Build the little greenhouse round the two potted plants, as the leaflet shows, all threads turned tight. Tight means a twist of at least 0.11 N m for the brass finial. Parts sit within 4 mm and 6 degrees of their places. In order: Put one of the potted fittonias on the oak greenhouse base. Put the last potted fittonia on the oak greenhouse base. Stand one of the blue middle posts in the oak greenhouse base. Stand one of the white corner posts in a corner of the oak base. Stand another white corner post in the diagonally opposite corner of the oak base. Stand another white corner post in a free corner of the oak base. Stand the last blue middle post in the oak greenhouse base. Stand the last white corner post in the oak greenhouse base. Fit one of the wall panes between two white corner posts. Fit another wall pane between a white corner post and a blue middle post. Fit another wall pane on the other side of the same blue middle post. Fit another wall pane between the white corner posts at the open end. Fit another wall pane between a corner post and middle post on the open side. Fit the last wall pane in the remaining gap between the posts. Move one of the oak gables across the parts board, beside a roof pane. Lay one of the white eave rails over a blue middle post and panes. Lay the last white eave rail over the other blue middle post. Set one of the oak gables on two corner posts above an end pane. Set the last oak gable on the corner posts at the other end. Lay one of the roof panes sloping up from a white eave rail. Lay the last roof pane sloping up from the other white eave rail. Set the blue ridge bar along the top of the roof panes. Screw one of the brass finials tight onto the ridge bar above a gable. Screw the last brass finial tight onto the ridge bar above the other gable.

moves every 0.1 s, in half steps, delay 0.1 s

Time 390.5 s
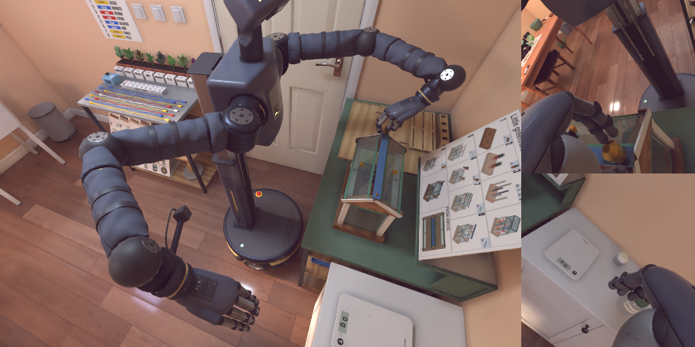C552 R472640276500600500596500473096t515488623i521606624m504606625r487607622l472604602e404598345 L603658414496600501599504511031t515476624i524430625m507430626r490459562l478460557e590611479

L500500503500426500500r500500502e503496578
L499500506500404500500
L499498506500400500500r500500502l501500501e488486608
L497498503497398500500
L497498500497398500500i500499501r500501501
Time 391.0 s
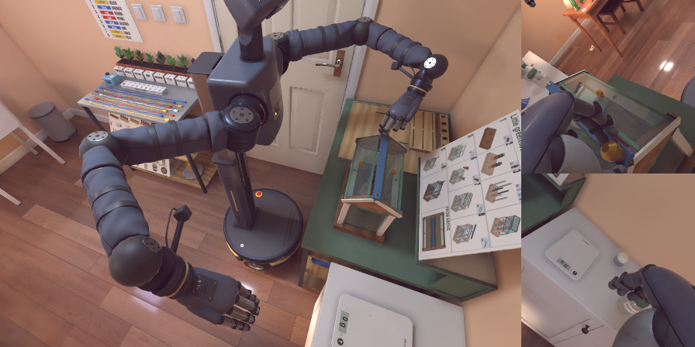C552 R472640277500600500596500473096t515488623i521606624m504606625r487607622l472604602e404598345 L603658415496600500567503574032t515476624i524430625m507430626r490459565l478460559e589610498

L499498498497402500500l500501501e474464579
L497498500499406498500e472436557
L497498500497416500500e473420533
L497498500497428500500
L500498500500438500500
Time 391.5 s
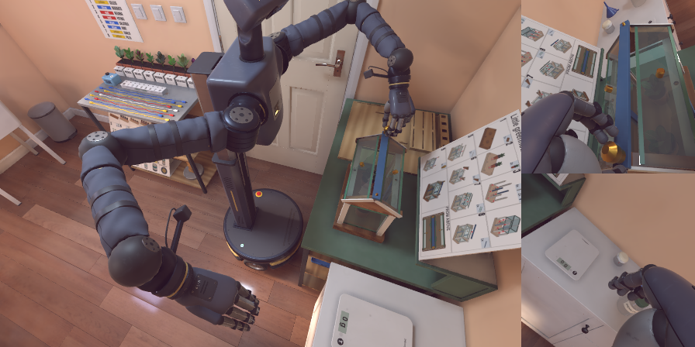C552 R472640277500600500596500473096t515488623i521606624m504606625r487607622l472604602e404597345 L602658414499600496489504599032t515476624i524429626m507430626r490460566l478461560e583597515

L499500498500440500500e485446489
L499502498500440500500e495476488
L499500498500440500500e507508489
L500498500500436500500
L503500500500424500500
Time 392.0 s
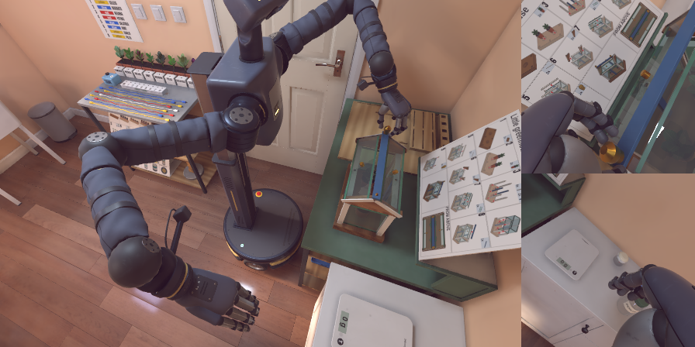C552 R472640276500600500596500473096t515488623i521606624m504606625r487607622l472604602e404598345 L602658414500600496443503582032t515476624i524429626m507430626r490460566l478461560e581588513

L500498497499412498500
L499500496499404498500e512480415
L500500497500400500500
L502500499503398500500e506484391
L500500500503398500500
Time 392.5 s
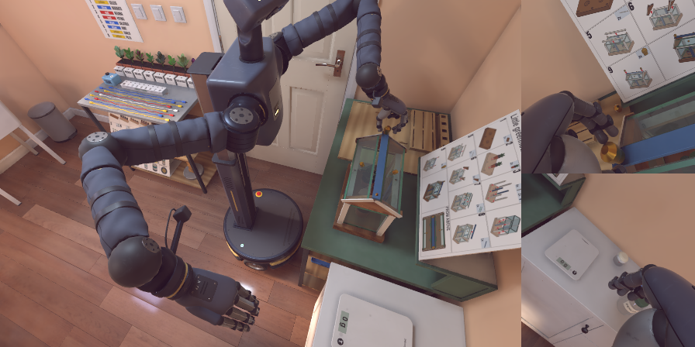C552 R472640276500600500596500473096t515488623i521606624m504606625r487607622l472604602e404598345 L602658414503600497400504506032t515476624i524429626m507430626r490460566l478461560e584585496

L500500500502398499500e500502399
L500500500501398502500t500498501i500504500m500503500
L499500498501398502500t500490501i500507500m500506500e496520417
L499502498501402502500t500490500i500507499e491516427
L500502500501434502500t500494500i500507500m500506500
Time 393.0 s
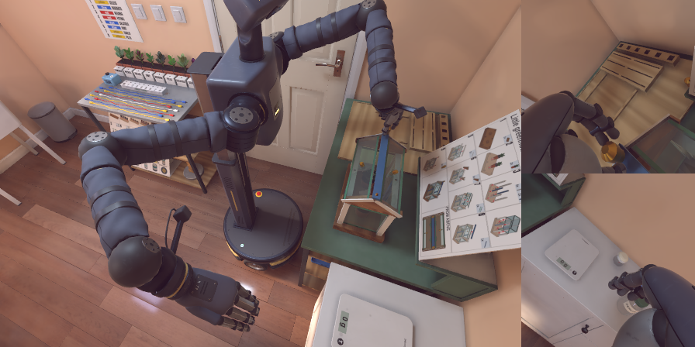C552 R472640276500600500596500473096t515488623i521606624m504606625r487607622l472604602e404597345 L603658414504600501436504423023t515472625i524434626m507434626r490460566l478461560e584586471

L500500500501472502500i500503500m500503500
L498500501500494500500t501493498i499503499m499504498l501499499
L498500501500502500500t502486496i499505498m499506497r500500497l501499497e496492498
L500500503500536500500t502484495i499506498m499507497e493472516
L500500500500578500500t502486495i499505498m500506497r500500497l501500497
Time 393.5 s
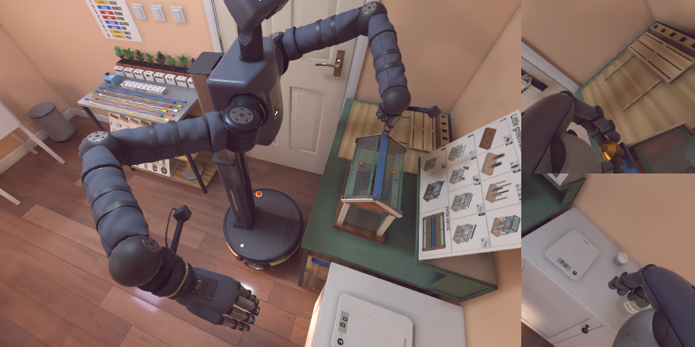C552 R472640277500600500596500473096t515488623i521606624m504606625r487607622l472604602e404598345 L603658414504600502451504413016t515468624i524438625m506436625r490460564l479461558e583587465

L498500501500602500500t501488496r500500497l501500498
L498500504498608501500t500487496i499507498m500507497l500500498
L501500504498608501500t500485496i499508498m500508498r500500497l500500498
L500500503500606500500t500483495i499509498m500509497l500500498
L500500500500606500500r500499497l500499498e497508609
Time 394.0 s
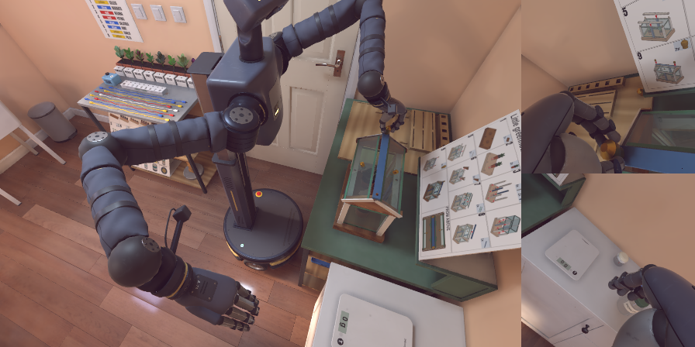C552 R472640277500600500596500473096t515488623i521606624m504606625r487607622l472604602e404598345 L602658414504600499401503489015t516467624i524438625m506436625r490460560l479460554e583582484

L500500500500606500500i499508498m500508497l500499498
L500500503498600501500t500485495i499507498r500499498l500499498e488520595
L500502503498590501500t500486496i499506498m500507498r500499498
L503502503498580501500t500488496i499505498m500506498l500499499
L503502500498572501500r500499499
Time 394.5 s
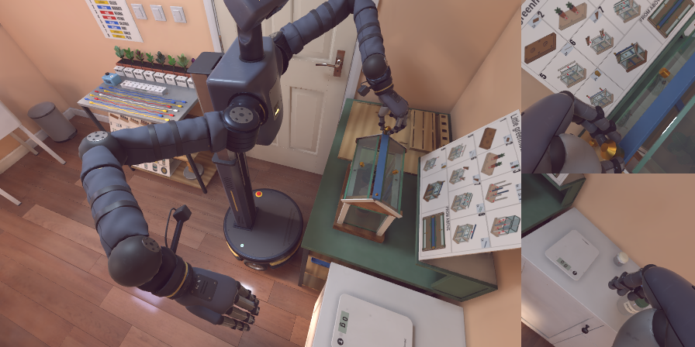C552 R472640277500600500596500473096t515488623i521606624m504606625r487607622l472604602e404598345 L602658414501600497430503572015t515467625i524439625m507436625r490459557l478459552e581586509

L503502500498566501500t499489496r500499499
L503500500498562501500t499487496
L503500500500564500500t500485495i498506498m499507497e516574516
L503500500500568500500t500483495i498507498m499508497e521592506
L501502502498570501500
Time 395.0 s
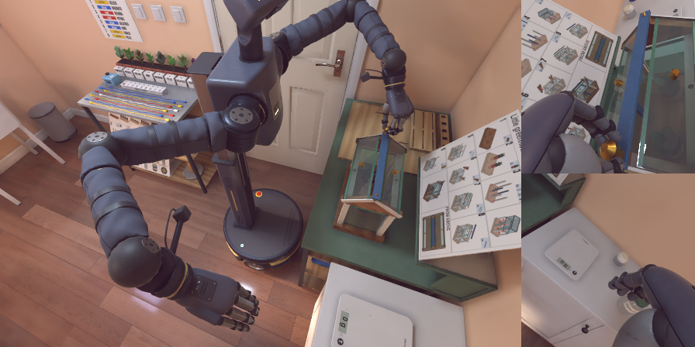C552 R472640276500600500596500473096t515488623i521606624m504606625r487607622l472604602e404598345 L602658414499600497484503599015t515467624i524439625m506436625r490458556l478458551e582596516

L501502502498580501500
L502500499500594500500
L500500497500604500500e526536419
Re500506497 L500502497500606500500t500485495
L500500497500608500500
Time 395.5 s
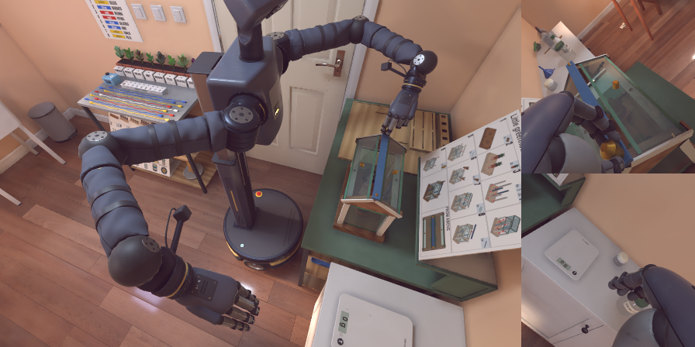C552 R472640277500600500596500473096t515488623i521606624m504606625r487607622l472604602e404597345 L602658415496600498562504579015t515467624i524438625m506436625r490458556l478458551e588612506

L499500498502608499500t500486496i499507498m500507497e511500382
L499500498502582499500t499487496
L500500500502538499500
Li499506498
hold
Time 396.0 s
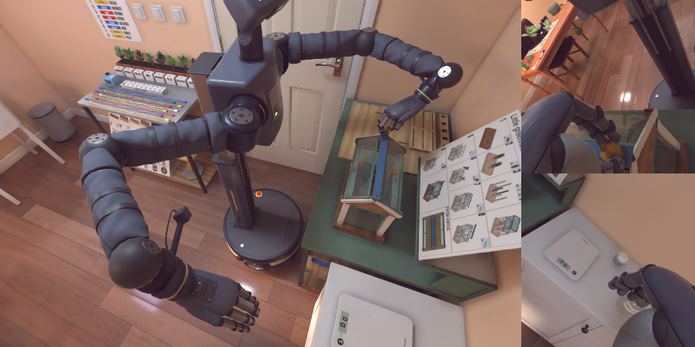C552 R472640276500600500596500473096t515488623i521606624m504606625r487607622l472604602e404598345 L602658414495600500597505524015t515467624i524438625m506436625r490458556l478458551e590613483

hold
hold
hold
hold
hold
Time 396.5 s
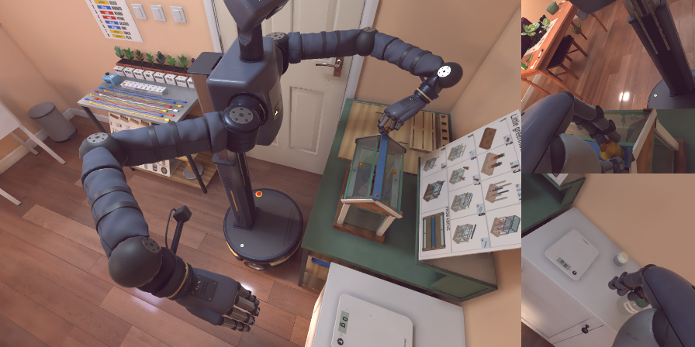C552 R472640276500600500596500473096t515488623i521606624m504606625r487607622l472604602e404598345 L602658414496600501597504524015t515467624i524438625m506436625r490458556l478458551e590613483

Lt500491497i499504499m500505498
L500500500t500497499i500501499m500502499
Lt500501500i500499500m500499500
Lt500502500i500498500m500498500
Lt500503500i500496500m500496500
Lt500505500i500495500m500495500r500500501
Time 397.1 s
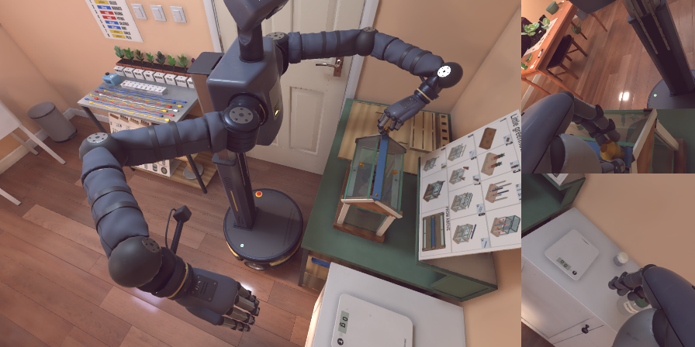C552 R472640276500600500596500473096t515488623i521606624m504606625r487607622l472604602e404598345 L602658414496600501597504524019t515470625i524437625m506434625r490458556l478458551e590613483

Lt500508500i500494500m500495500r500502503l500501504
Lt500506500m500498500r500502506l500501503
Lt500503500r500501504l501502506
Lr500500503
L500500500500492500500r500500502l500500503
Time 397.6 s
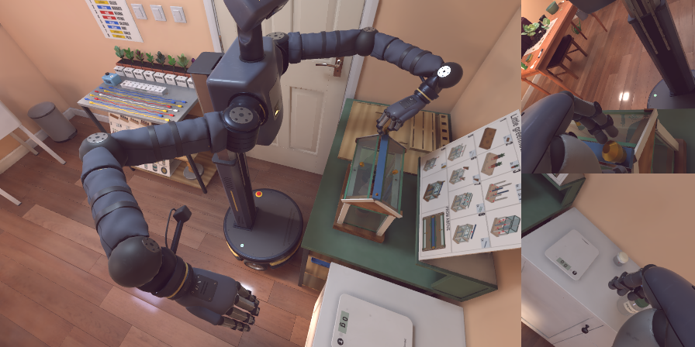C552 R472640276500600500596500473096t515488623i521606624m504606625r487607622l472604602e404598345 L602658414496600501597504524032t514477625i524430625m506430625r490459561l478460556e590613483

L500500500500454500500r500500502l500500502
L500500503500416500500r500500502e496496592
L499500506500398500500r500500502
L498498504500396500500r500500502l501500501
L497498503499396498500r500500502e477474594
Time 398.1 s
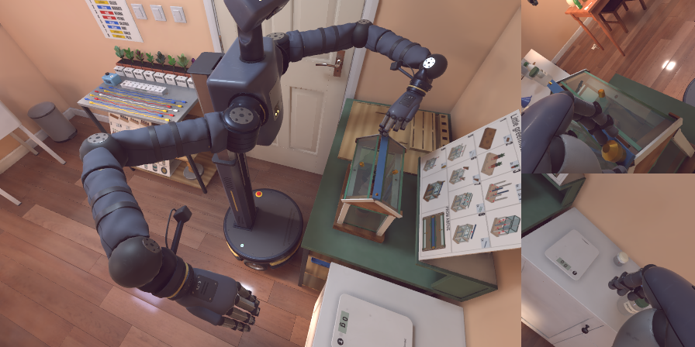C552 R472640277500600500596500473096t515488623i521606624m504606625r487607622l472604602e404598345 L603659414496600499566503575032t514477625i524430625m506430625r490459564l478461559e590613498

L499498498497398500500
L497498497497410500500e475444557
L497500500497422500500
L498498501499428498500e480432517
L497500500500432500500
